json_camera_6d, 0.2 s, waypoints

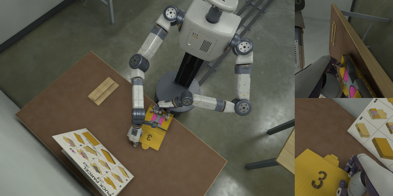R -50 254 1363, 15 33 93, -40 88 -25, 13, tips 17 28 106, 17 69 109, 6 43 74, -10 40 66, -22 39 60. L 71 110 1392, -39 83 40, 87 48 -14, 66, tips 16 9 122, 15 -99 125, 6 -44 74, -10 -40 66, -22 -39 60. Base. Camera 1360, 7 -38 -92
{"right": {"position": [-0.050, 0.254, 1.363], "rotation": [0.904, 0.340, -0.261, -0.403, 0.881, -0.249], "gripper": 0.013, "thumb": [0.017, 0.028, 0.106], "index": [0.017, 0.069, 0.109], "middle": [0.006, 0.043, 0.074], "ring": [-0.010, 0.040, 0.066], "little": [-0.022, 0.039, 0.060]}, "left": {"position": [0.071, 0.110, 1.392], "rotation": [0.303, -0.295, 0.906, 0.869, 0.475, -0.136], "gripper": 0.066, "thumb": [0.016, 0.009, 0.122], "index": [0.015, -0.099, 0.125], "middle": [0.006, -0.044, 0.074], "ring": [-0.010, -0.040, 0.066], "little": [-0.022, -0.039, 0.060]}, "base": [0.000, 0.000, 0.000]}

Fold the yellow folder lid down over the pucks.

{"right": {"position": [-0.048, 0.245, 1.349], "rotation": [0.902, 0.341, -0.265, -0.403, 0.886, -0.230], "gripper": 0.012, "thumb": [0.017, 0.029, 0.107], "index": [0.017, 0.065, 0.107], "middle": [0.006, 0.043, 0.075], "ring": [-0.010, 0.040, 0.066], "little": [-0.021, 0.039, 0.060]}, "left": {"position": [0.072, 0.115, 1.399], "rotation": [0.317, -0.299, 0.900, 0.870, 0.470, -0.150], "gripper": 0.063, "thumb": [0.019, 0.009, 0.122], "index": [0.019, -0.095, 0.127], "middle": [0.006, -0.044, 0.074], "ring": [-0.010, -0.040, 0.067], "little": [-0.021, -0.039, 0.060]}, "base": [0.000, 0.000, 0.000]}
